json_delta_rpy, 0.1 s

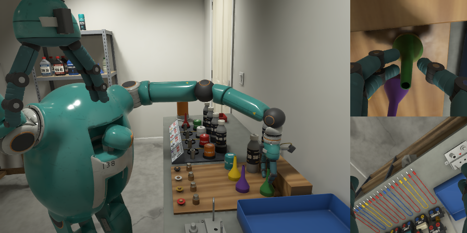R 388 -327 493, 0 0 -100, 0 100 0, 126, tips 0 -75 146, 12 74 147, -12 74 147. L 618 296 81, -1 1 -100, 42 -91 -1, 22, tips 0 20 146, 12 -19 146, -12 -19 147. Base. Camera 724 -546 572, -49 82 -29, 86 50 -4

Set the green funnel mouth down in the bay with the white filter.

{"left": {"position": {"x": 0.0, "y": 0.0, "z": -0.8}}}
